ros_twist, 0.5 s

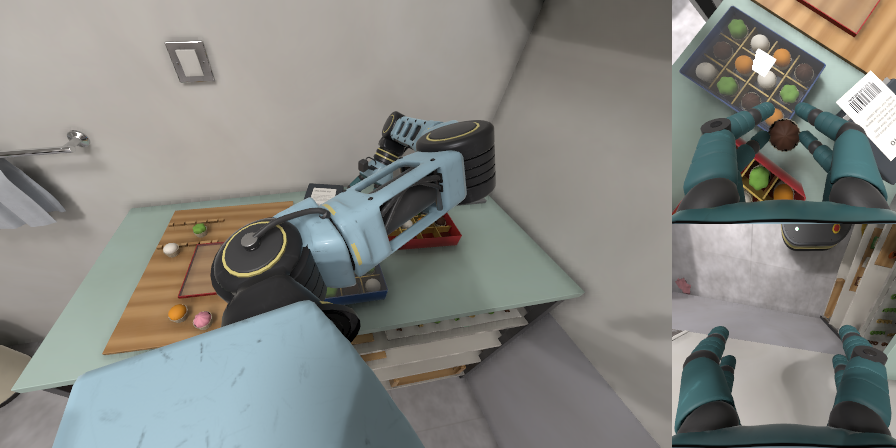R 484 -204 243, 0 0 -100, 0 100 0, 112, tips 19 -66 131, 19 66 131, -19 66 131, -19 -66 131. L 324 536 119, -50 -19 -84, -36 93 1, 20, tips 19 19 129, 19 -17 129, -19 -24 131, -19 25 131. Base. Head 70 44. Camera 83 77 560, 25 67 -70, 94 -35 0

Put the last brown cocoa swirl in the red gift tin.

right_twist: {linear: {x: 0.000, y: 0.000, z: 0.000}, angular: {x: 0.00, y: 0.00, z: 0.00}}
right_gripper: {position: 0.112}
right_thumb: {thumb_x: 0.000, thumb_y: 0.000, thumb_z: 0.000}
right_index: {index_x: 0.000, index_y: 0.000, index_z: 0.000}
right_middle: {middle_x: 0.000, middle_y: 0.000, middle_z: 0.000}
right_ring: {ring_x: 0.000, ring_y: 0.000, ring_z: 0.000}
left_twist: {linear: {x: 0.127, y: -0.083, z: -0.051}, angular: {x: 0.00, y: 0.01, z: 0.21}}
left_gripper: {position: 0.020}
left_thumb: {thumb_x: 0.000, thumb_y: 0.000, thumb_z: 0.000}
left_index: {index_x: 0.000, index_y: 0.000, index_z: 0.000}
left_middle: {middle_x: 0.000, middle_y: 0.000, middle_z: 0.000}
left_ring: {ring_x: 0.000, ring_y: 0.000, ring_z: 0.000}
cmd_vel: {linear: {x: 0.000, y: 0.000}, angular: {z: 0.000}}
head: {pan: 0.00, tilt: 0.00}
